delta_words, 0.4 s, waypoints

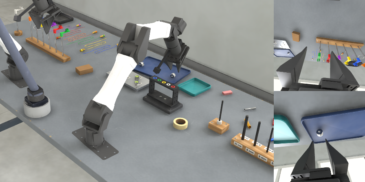R 193 837 1616, 30 83 47, -84 0 54, 37. L -407 696 1705, 25 95 20, -64 1 77, 75. Camera 885, 1 51 86, 100 -3 0

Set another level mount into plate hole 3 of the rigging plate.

R left 1 down 8 away 1 L right 1 down 1 tipaway 0
